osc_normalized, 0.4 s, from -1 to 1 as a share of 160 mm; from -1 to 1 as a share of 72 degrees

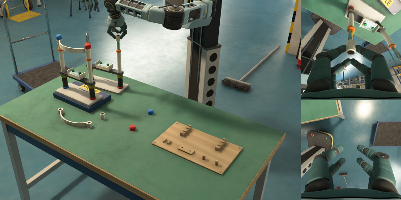R 429 -500 1050, 0 0 -100, 29 -96 0, 29, tips 18 -23 131, 19 23 131, -19 23 131, -19 -22 131. L 468 25 1067, -23 -35 -91, 83 -56 0, 15, tips 19 15 131, 19 -16 130, -19 -6 128, -19 5 127. Base. Camera 1188 1710 1787, -40 -75 -52, -88 47 0

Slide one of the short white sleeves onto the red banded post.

[0.000, 0.000, 0.000, 0.000, 0.000, 0.000, 0.47, 0.000, 0.000, 0.000, 0.000, 0.000, 0.000, 0.000, 0.000, 0.000, 0.000, 0.000, 0.000, 0.004, -0.003, -0.025, 0.000, 0.000, 0.000, 1.00, 0.000, 0.000, 0.000, 0.000, 0.000, 0.000, 0.000, 0.000, 0.000, 0.000, 0.000, 0.000, 0.000, 0.000, 0.000]
